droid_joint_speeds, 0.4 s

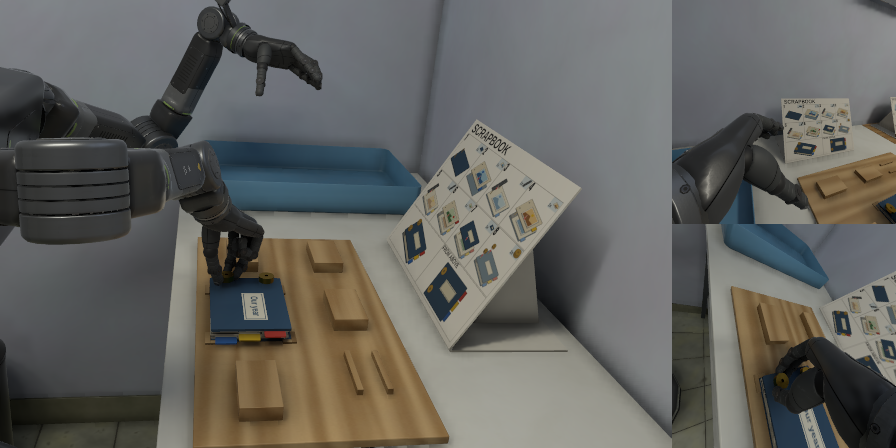R joints 119 47 -111 126 76 -45 37, 430 -80 47, 0 -1 -100, 64 77 0, 17, tips 14 30 124, 23 62 125, 6 63 125, -10 43 56, -22 42 51. L joints 64 42 3 101 76 -87 38, 548 282 291, 21 -72 -66, -96 -3 -28, 96, tips 15 12 123, 21 -106 124, 4 -106 125, -13 -107 122, -28 -104 102. Torso joints 184. Base. Camera 405 -1064 521, 18 92 -36, 98 -16 10

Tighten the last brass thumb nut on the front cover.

[-0.08, -0.44, 0.16, 0.18, -0.58, -1.21, 2.20, 0.97, 0.001, 0.000, 0.001, 0.000, 0.000, 0.000, 0.000, 0.000, 0.000, 0.000, 0.000, 0.000, 0.000, 0.000, 0.000, -0.01, 0.00, 0.00, 0.00, 0.00, 0.00, 0.00, 0.00, 0.000, 0.000, 0.000, 0.000, 0.000, 0.000, 0.000, 0.000, 0.000, 0.000, 0.000, 0.000, 0.000, 0.000, 0.000, 0.002, 0.000, 0.000, 0.000]
